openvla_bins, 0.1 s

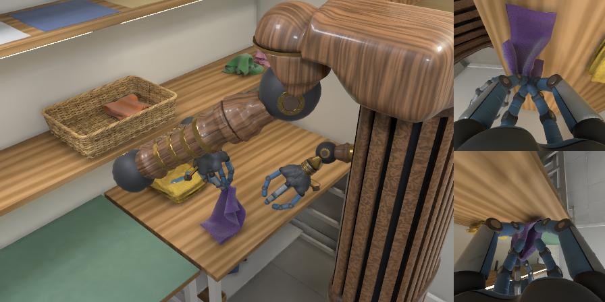R 169 185 1682, -68 64 36, -39 10 -92, 38, tips 0 -29 179, 29 0 178, 0 29 179, -28 0 179. L -12 120 1654, 39 70 60, -92 30 25, 4, tips 0 11 178, 16 -2 181, -1 -12 179, -5 0 177. Base. Camera 1196, -3 -83 -55

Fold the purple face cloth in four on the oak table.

127 128 127 125 129 128 50 128 128 128 128 128 128 128 128 128 127 128 128 128 128 128 128 128 128 1 128 128 128 128 128 128 128 128 128 128 128 128 128 128 128
